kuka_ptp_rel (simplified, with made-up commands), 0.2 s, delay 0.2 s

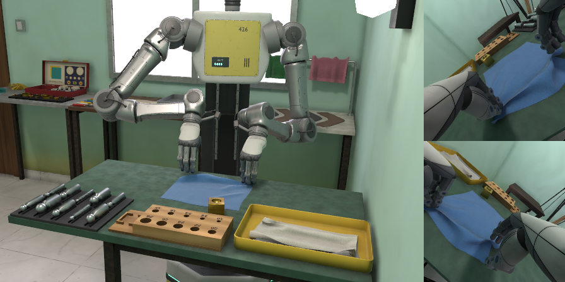R joints 25 43 -74 132 -4 -97 93, 445 -146 826, 2 -1 -100, 98 -18 2, 39, tips 14 23 134, 25 78 135, 6 78 135, -11 79 131. L joints 9 12 -45 115 -5 -79 33, 505 37 802, 3 -1 -100, -95 31 -3, 0, tips 17 -43 135, 26 -50 134, 6 -53 136, -11 -51 132. Torso joints 768. Base. Camera 1780 -116 1303, -96 3 -28, 2 100 2

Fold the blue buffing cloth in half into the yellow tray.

R: PTP_REL {A1 0.22, A2 0.19, A3 0.50, A4 -0.27, A5 0.54, A6 0.40, A7 -0.27}
L: PTP_REL {A1 0.44, A2 -0.12, A3 0.23, A4 0.44, A5 0.30, A6 -0.82, A7 -0.15}
